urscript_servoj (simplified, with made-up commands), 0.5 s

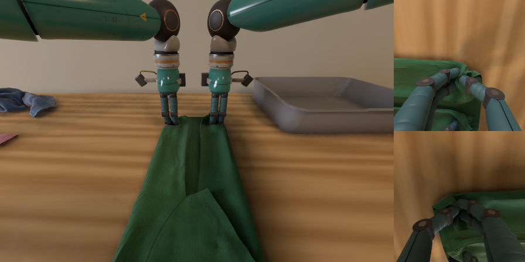R joints 89 28 -79 61 86 -78 -129, 565 -58 24, 0 0 -100, -100 0 0, 0, tips 0 -9 146, 12 4 148, -12 6 147. L joints 81 27 -62 62 -109 89 48, 563 71 24, -2 0 -100, 100 -1 -2, 0, tips 0 8 147, 12 -6 148, -12 -6 147. Torso joints 467. Base. Head 0 34. Camera 196 0 234, 82 0 -57, 0 -100 0
right: servoj([1.5619, 0.4908, -1.3785, 1.0634, 1.4988, -1.3648, -2.2495])
right: rq_move(255)
right: set_thumb([0.000, -0.009, 0.146])
right: set_index([0.012, 0.004, 0.148])
right: set_middle([-0.012, 0.006, 0.147])
left: servoj([1.4103, 0.4662, -1.0736, 1.0807, -1.8940, 1.5452, 0.8420])
left: rq_move(255)
left: set_thumb([0.000, 0.008, 0.147])
left: set_index([0.012, -0.006, 0.148])
left: set_middle([-0.012, -0.006, 0.147])
set_torso([0.467])
set_base([0.000, 0.000, 0.0000])
set_head([-0.0012, 0.6021])

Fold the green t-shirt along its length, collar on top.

right: servoj([1.6001, 0.5338, -1.3852, 1.1400, 1.5313, -1.3893, -2.2085])
right: set_thumb([0.000, 0.007, 0.139])
right: set_index([0.012, -0.009, 0.142])
right: set_middle([-0.012, -0.005, 0.142])
left: servoj([1.4274, 0.5020, -1.0577, 1.1564, -1.8722, 1.5913, 0.8824])
left: set_thumb([0.000, -0.009, 0.139])
left: set_index([0.012, 0.008, 0.142])
left: set_middle([-0.012, 0.006, 0.142])
set_base([0.000, 0.000, -0.0001])
